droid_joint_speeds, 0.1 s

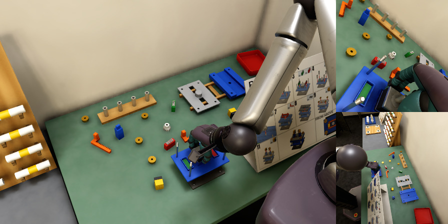R joints 36 77 41 133 25 -70 -47, 404 35 73, 3 -3 -100, 98 -18 4, 31, tips 15 20 125, 24 66 126, 7 66 125, -10 43 56, -22 42 51. Torso joints 824. Camera 64 433 807, 53 -43 -73, -63 -78 0

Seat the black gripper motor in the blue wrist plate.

[0.00, 0.00, 0.00, 0.01, -0.01, -0.01, 0.01, 0.84, 0.000, 0.000, 0.000, 0.000, 0.000, 0.000, 0.000, 0.000, 0.000, 0.000, 0.000, 0.000, 0.000, 0.000, 0.000, 0.001]
